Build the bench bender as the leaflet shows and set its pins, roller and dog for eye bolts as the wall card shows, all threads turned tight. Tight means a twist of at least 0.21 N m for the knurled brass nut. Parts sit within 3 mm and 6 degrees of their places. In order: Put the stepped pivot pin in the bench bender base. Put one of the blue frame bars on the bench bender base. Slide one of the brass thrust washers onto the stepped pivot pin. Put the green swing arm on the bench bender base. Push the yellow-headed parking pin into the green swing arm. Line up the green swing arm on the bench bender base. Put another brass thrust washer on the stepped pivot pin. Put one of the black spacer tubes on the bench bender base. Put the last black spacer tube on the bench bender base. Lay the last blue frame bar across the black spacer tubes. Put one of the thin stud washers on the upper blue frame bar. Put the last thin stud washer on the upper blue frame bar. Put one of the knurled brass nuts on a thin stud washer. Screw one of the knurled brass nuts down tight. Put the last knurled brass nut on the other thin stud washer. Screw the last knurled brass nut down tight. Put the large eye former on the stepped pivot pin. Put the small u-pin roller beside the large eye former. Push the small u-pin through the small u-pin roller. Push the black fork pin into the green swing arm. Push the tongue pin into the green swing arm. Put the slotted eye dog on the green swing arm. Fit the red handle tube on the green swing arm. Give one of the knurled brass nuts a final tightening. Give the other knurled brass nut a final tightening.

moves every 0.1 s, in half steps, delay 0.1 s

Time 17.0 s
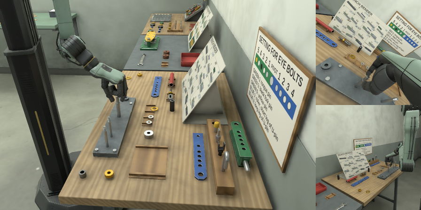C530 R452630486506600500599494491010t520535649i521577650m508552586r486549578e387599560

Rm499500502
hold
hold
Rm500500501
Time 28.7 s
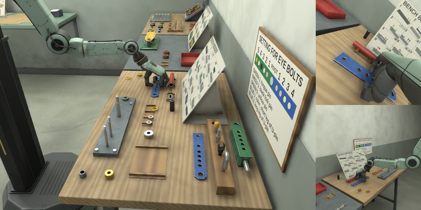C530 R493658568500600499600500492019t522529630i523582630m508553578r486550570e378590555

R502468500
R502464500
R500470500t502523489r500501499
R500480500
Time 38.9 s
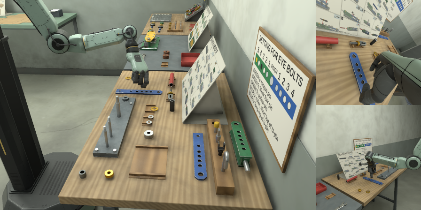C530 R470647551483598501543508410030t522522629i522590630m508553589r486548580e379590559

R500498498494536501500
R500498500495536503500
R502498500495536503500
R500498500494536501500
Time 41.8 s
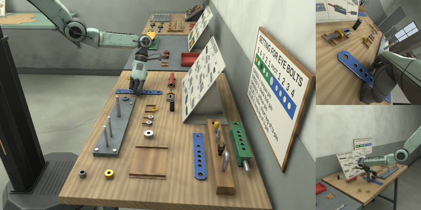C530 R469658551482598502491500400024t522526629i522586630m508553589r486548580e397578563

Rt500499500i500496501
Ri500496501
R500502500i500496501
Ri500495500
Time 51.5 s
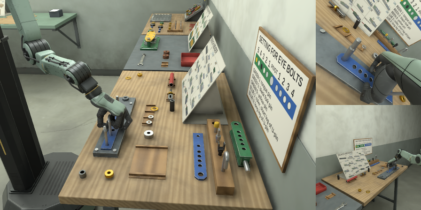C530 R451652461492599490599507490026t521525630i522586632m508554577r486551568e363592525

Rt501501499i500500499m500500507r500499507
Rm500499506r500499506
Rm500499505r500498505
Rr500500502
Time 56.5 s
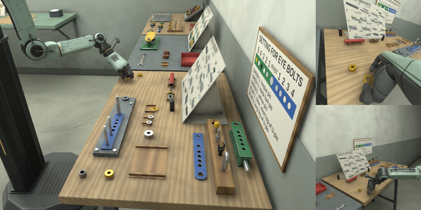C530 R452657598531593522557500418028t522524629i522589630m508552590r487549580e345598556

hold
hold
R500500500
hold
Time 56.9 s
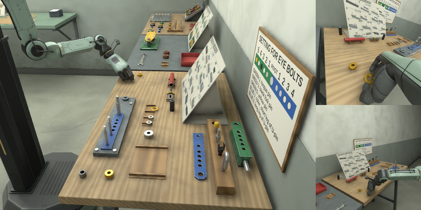C530 R452658598531593522557500418028t522524629i522589630m508552590r487549580e345598556

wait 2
R500502500t500502500i500498500
Rt500505500i500495500
Rt500505500
Rt500504500i500495500
Rt500503500i500495500
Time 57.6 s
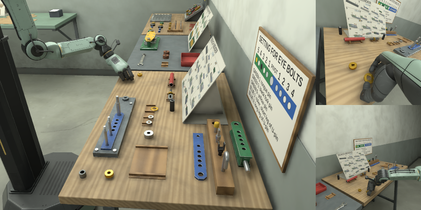C530 R452659598531593522557500418021t522528629i522584630m508552590r487549580e345598556

R500502500i501495500
Rt500502500i501495500
R500502500t500503500i501495500
Rt500499500i500499500
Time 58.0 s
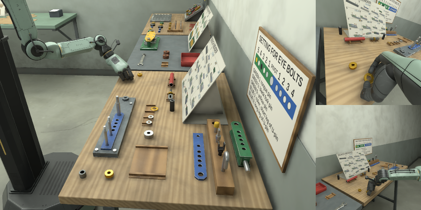C530 R452659598531593522557500418017t522530629i523579631m508552590r487549580e345598556

R500504500t500502499i500497498m500500498r500500498
Rm500499496r500500496
Rt500504499i500496499
Ri501495499m500500496r500500497
Rm500500496r500500497
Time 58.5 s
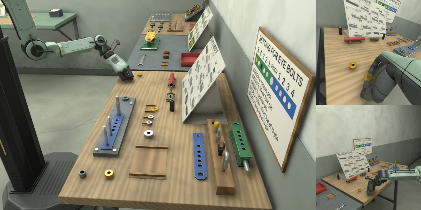C530 R452659598531593522558500418016t523531629i523580631m508552585r487549576e345598556

hold
R502500500m500500496r500500497
R505486495500498502500m500500496r500501497
R512470489500494500500t499502499r500501497
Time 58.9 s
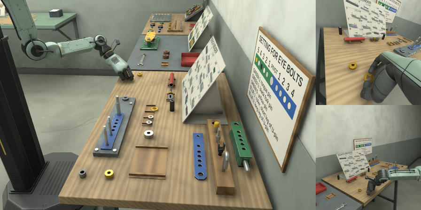C530 R452657597530593522558501419016t523531629i523580631m508552580r487549572e345598556

R529456473500482500500t499501499i500496499m500501499
R546448457500472500500m500501501r500500501
R556442448500468500500t500501499m500501502
R559440445500466500500m500500502r500500502
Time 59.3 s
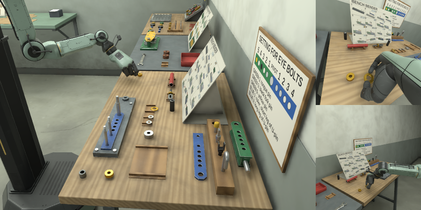C530 R459648591526593527570501429017t522531629i523580631m508553580r487550571e344598554

R562440447500466498500t500502499i501496498
R560442447500466498500
R558442448500466498500i501495498m500500499r500500499
R558442448500466498500t500503498m500501498r500501498
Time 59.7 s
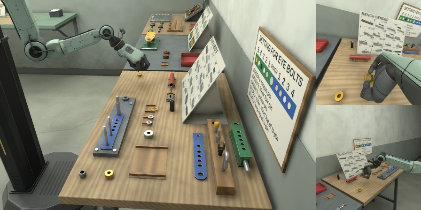C530 R474633578517593534588501453016t523530630i523579631m508553581r487550572e353597553

R552448451498468500500
R544456459498474500500m500500498r500501498
R533468472500482498500
R521478483500488498500
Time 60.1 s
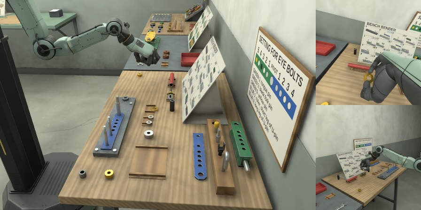C530 R483624569511593536595501470017t523531629i523580631m508553579r487551570e363595551

R510488491
R503496497500498500500t499501498i500497498r500499501
Rm500500502r500499502
Rt499501499m500500503
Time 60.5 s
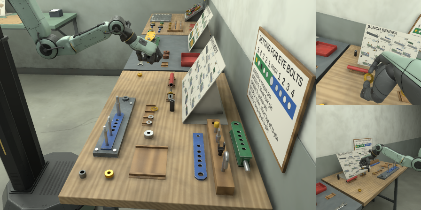C530 R485622567509593536597500474017t522531629i523580631m508553579r487550570e367594550

R498500500r500500502
B499500497
B497500488
B494500476
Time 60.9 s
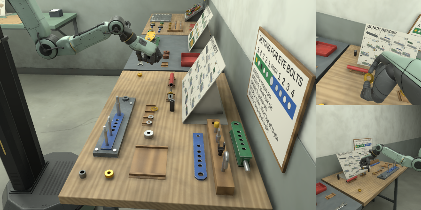C530 R485622566510593536596500474017t522530629i523580631m508553581r487550572e367594550

R499500496 B492500466
B489500457
B487501450
B486501444
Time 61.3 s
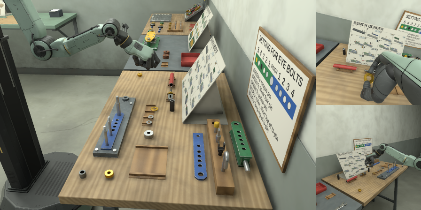C530 R481622544514593534592500461017t522530629i523580631m508553581r487550572e361594544

B485501441
R499498498 B485501439
B485501439
R500500500 B485501442
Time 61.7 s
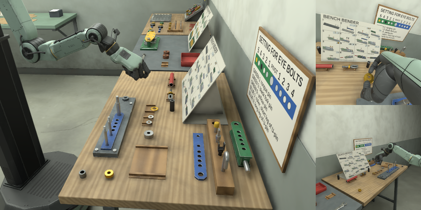C530 R470622514521593531583500444017t522530629i523580631m508553581r487550572e352594536

B486501447
B488501453
B490501461
R501500502 B492500469
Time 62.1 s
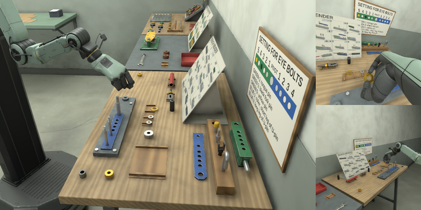C530 R457622492525593528574500432017t522530629i523580631m508553581r487550572e344594532

B495500480
R503500503 B498500490
hold
hold
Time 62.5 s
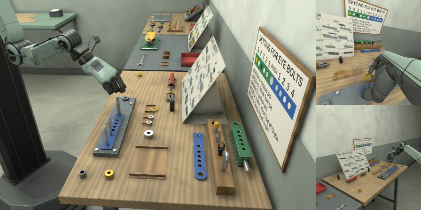C530 R453622487526593527571500430017t522530629i523580631m508553581r487550572e342594531

hold
hold
R497510500
R497522500
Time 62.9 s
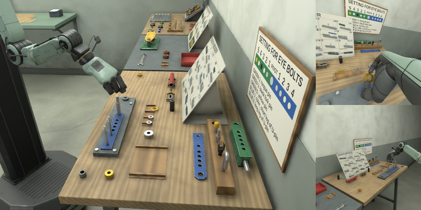C530 R453622487526593527571500430017t522530629i523580631m508553581r487550572e342594531

R499522499
R499514499
R500508500
R500502500
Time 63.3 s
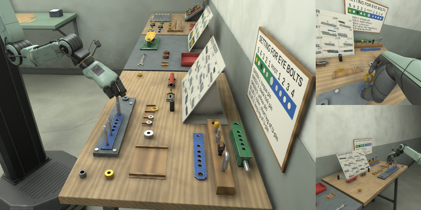C530 R453626487526593527571500430017t522530629i523580631m508553581r487550572e341595532

hold
hold
hold
R501506499503500497500
R500512497504500496500
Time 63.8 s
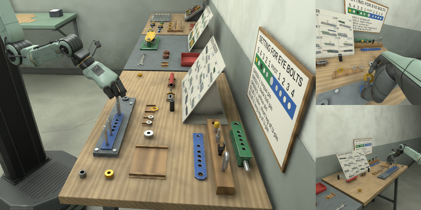C530 R453627487527593527571500430017t522530629i523580631m508553581r487550572e341595532

R499514499
R499512499
R500510500
R500510500
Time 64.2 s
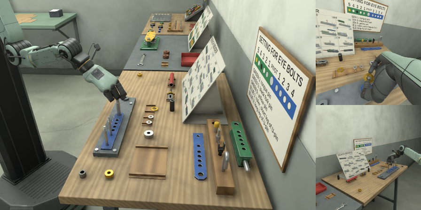C530 R453630487528592529571500430017t522530629i523580631m508553581r487550572e340595532

R500510500
R500508500
hold
hold
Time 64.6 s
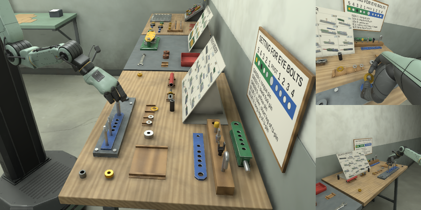C530 R453632487528592529571500430017t522530629i523580631m508553581r487550572e340595532

R500500500
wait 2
R500520500
R500542500
R500552500
R500552500
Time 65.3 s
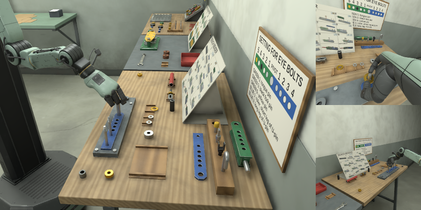C530 R453638487528592529571501430017t522530629i523580631m508553581r487550572e339595532

R499552501
R499550501
R500540500
R500528500t500501499i500498499m500500501
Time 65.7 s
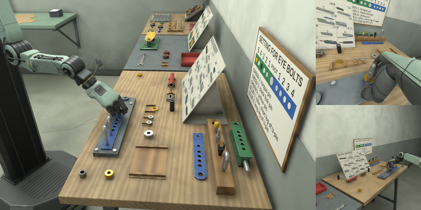C530 R453648487528592529571501430017t522530629i523580631m508553581r487550572e339595533

R500514500i500499500m500500501
Rt500499500i500501500m500500499
Rm500500499
Rt500498500i500502500
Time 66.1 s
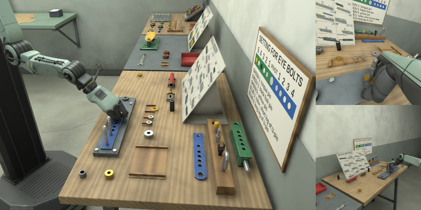C530 R453652487528592529571500430018t522530629i523580631m508553581r487550572e339595533

Rt500498500
Rt500496500i500503500
Rt500492502i499508500m500500503r500499502
Rt500495500i499509500m500500505r500499505
Rt500499500i499508500m500500506r500499505
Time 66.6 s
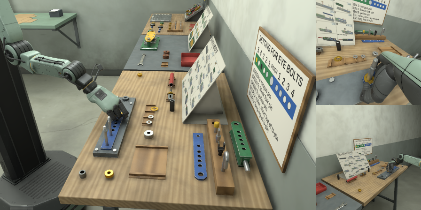C530 R453651487528592528571500430028t522523630i522587630m508553584r487549574e339595533

Rm500500505r500499504
Ri500499500r500499503
Ri500497500m500500502
hold
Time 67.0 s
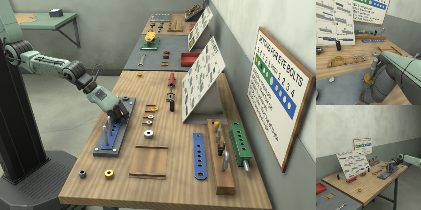C530 R453652487528592529571500430028t522524629i522590630m508553588r487548579e339595533

hold
R500476500
R500448500
R499428499
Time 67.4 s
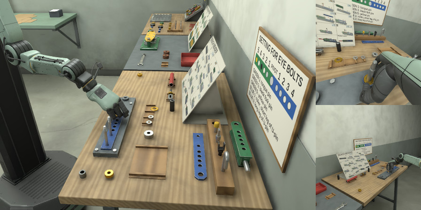C530 R453648487528592528571500430027t522524629i522588630m508553589r487548579e339595533

R499422499
R500426500
R501436501
R501454501
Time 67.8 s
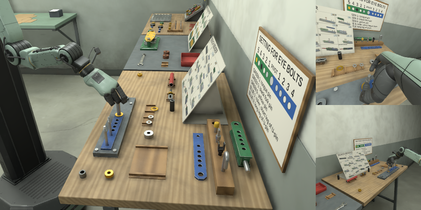C530 R453630487528592528571500429027t522524629i522588630m508553589r487548579e340595532

R501470499
R501486499
R500496500
hold
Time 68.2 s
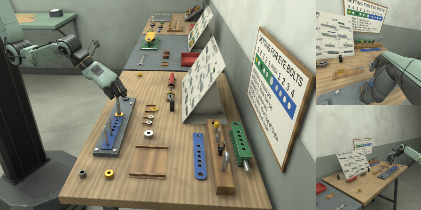C530 R453626487528592529571500430027t522524629i522588630m508553589r487548579e341595531

hold
Rt500500501i500501502m500500501
Rt500495509i500508512m499501514r500499506
Rt500482518i501522519m498514538r499503531
Rt499470517i503529515m497548555r497534560
Rt500470509i505522507m498563545r497566557
Rt498482502m499552521r499567533
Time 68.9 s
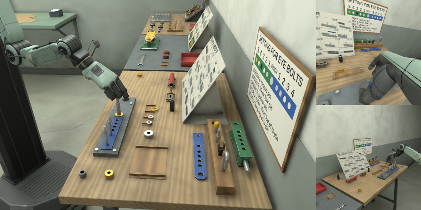C530 R453626487528592529571500430078t522501648i523616650m505580640r485562629e341595531

Rt498493499i503506499m500527502r500542507
Rt498497499m500514499r500521499
Rr500511499
hold
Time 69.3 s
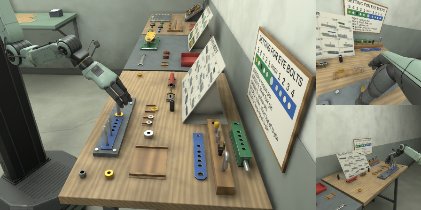C530 R453626487528592529571500430114t520489648i527623650m505621649r484620646e341595531

Rr500502499
hold
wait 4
R500482500t500507501i500499500m500497500r500497500
R500464500t500510501i500495500m500494500r500494500
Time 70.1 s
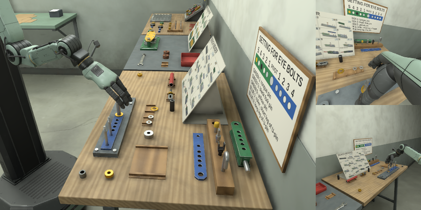C530 R453626487528592529571500430115t519487647i527623650m505625650r484626645e341595531

R500456500t500512501i500493500m500491500r500491500
R500460500t500511500i500494499m500490500r500490500
R500470500t500511500m500489500r500489500
R500480500t500511500i500495499m500489500r500489500
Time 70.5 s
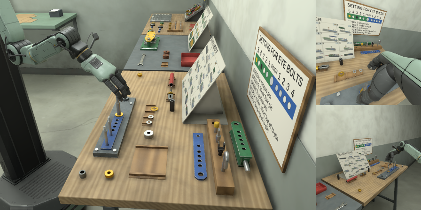C530 R453617487528592528571500430092t520502649i527612651m505614650r484615645e343594530

R500490500t500511500i500493499m500489500r500489500
Rt500511500i500490500m500489500r500489500
Rt500511500i500490500m500489500r500489500
Rt500509500i500489500m500489500r500489500
